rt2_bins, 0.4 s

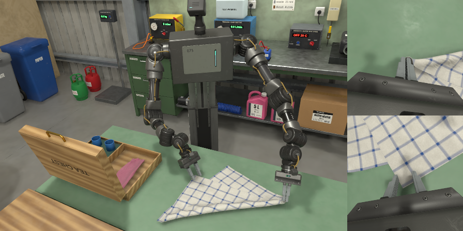R 551 -76 20, 40 34 -85, 65 -76 0, 36. L 755 325 45, 59 -20 -79, -32 -95 0, 2. Base. Camera 1679 -69 1102, -85 -7 -52, -2 100 -9

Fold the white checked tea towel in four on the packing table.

0 128 128 125 127 128 128 172 128 128 128 128 128 128 254 128 128 128
